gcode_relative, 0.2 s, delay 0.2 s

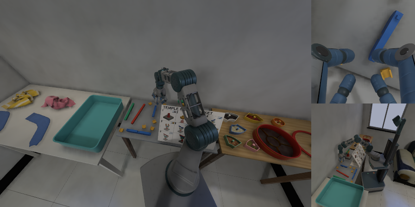R 638 -59 864, -1 0 -100, 71 70 0, 45, tips 0 -32 158, 32 0 158, 0 32 157, -32 0 158. Base. Head -15 48. Camera 16 142 1551, 65 -17 -74, -26 -97 0

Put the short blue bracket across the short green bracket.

G91 G1 X5.4 Y11.4 Z-17.3 A0.0 B0.3 C-8.2 S45.3
